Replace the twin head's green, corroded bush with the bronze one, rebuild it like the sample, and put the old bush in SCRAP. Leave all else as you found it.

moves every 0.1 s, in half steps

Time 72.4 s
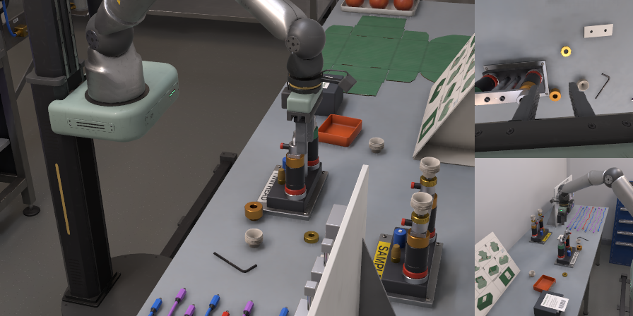C530 R529694604500600500470500405044e466605663

R482470578
R485500565
R490524549
R494544525
R499554508e507512487
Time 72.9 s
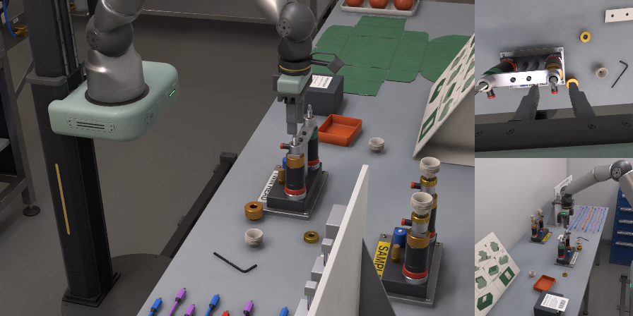C530 R525696619500600500470500405044e462597671

R500556500
R500550500
R500536500
R499526498
R499512498
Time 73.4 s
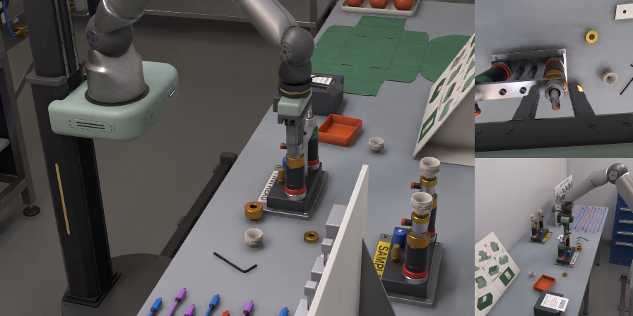C530 R525708619500600500470500405044e465601668

R500504500
hold
R500500500500500500460
R500500500500500500460
R500500500500500500471
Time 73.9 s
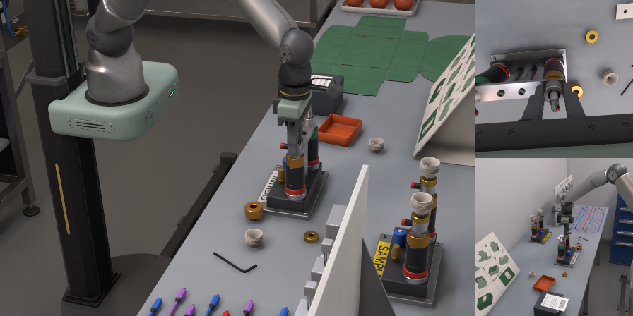C530 R525708619500600500470500405027e465601667

hold
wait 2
R500486500
R500470500
R500452500
R500442500
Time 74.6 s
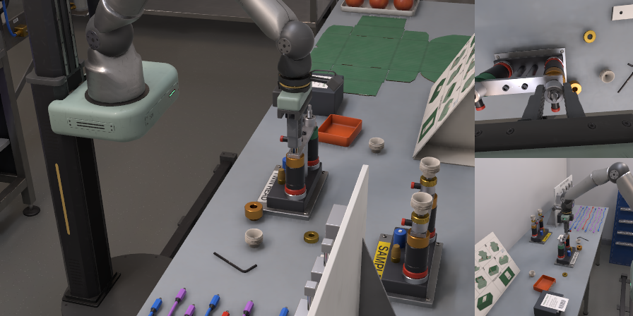C530 R525702619500600500470500405027e463599669

R499440498
R498444494
R493462478
R486486460
R483522442
